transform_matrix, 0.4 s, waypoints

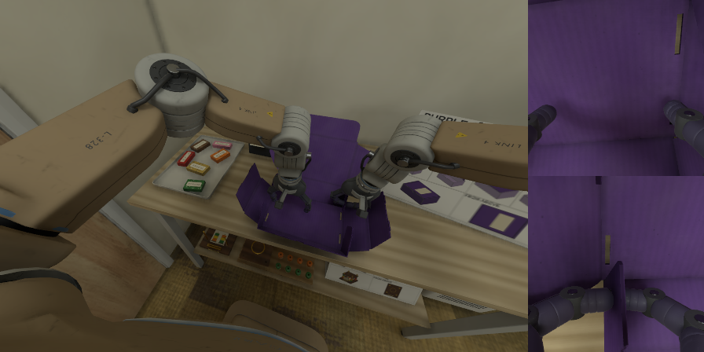R 509 -105 44, 22 10 -97, -2 99 10, 0, tips 0 -10 127, 0 6 130. L 458 65 39, 16 -4 -99, 7 100 -2, 93, tips 0 49 146, 0 -60 147. Base. Head 19 45. Camera 106 26 517, 66 23 -71, 33 -94 0
right matrix: -0.975 -0.015 0.223 0.509 0.008 0.995 0.101 -0.105 -0.224 0.100 -0.970 0.044; gripper: 0.000; thumb: 0.000 -0.010 0.127; index: 0.000 0.006 0.130
left matrix: -0.984 0.073 0.163 0.458 0.068 0.997 -0.035 0.065 -0.165 -0.023 -0.986 0.039; gripper: 0.093; thumb: 0.000 0.049 0.146; index: 0.000 -0.060 0.147
base: 0.000 0.000 0.000
head: 0.338 0.786

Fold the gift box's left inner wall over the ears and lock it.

right matrix: -0.977 -0.023 0.213 0.506 0.000 0.994 0.107 -0.104 -0.214 0.105 -0.971 0.038; thumb: 0.000 0.004 0.121; index: 0.000 -0.017 0.113
left matrix: -0.979 -0.195 0.068 0.442 -0.203 0.966 -0.160 0.080 -0.034 -0.171 -0.985 0.109; gripper: 0.069; thumb: 0.000 0.037 0.146; index: 0.000 -0.039 0.147
head: 0.336 0.786
